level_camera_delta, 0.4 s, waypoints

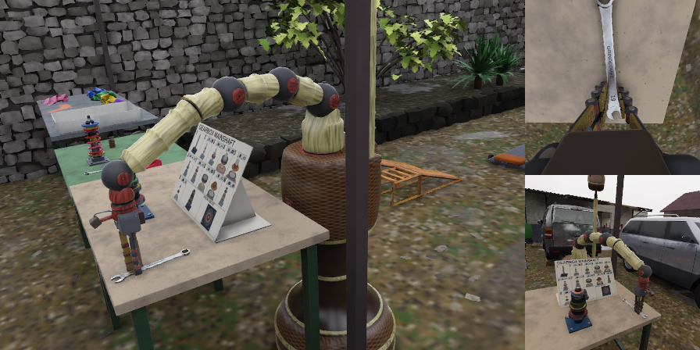R -411 650 1074, 0 100 0, 53 0 -85, 20. Base. Camera 670, -3 35 94, 100 7 0

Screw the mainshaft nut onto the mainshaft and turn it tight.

R500488502501505500480 B500500500
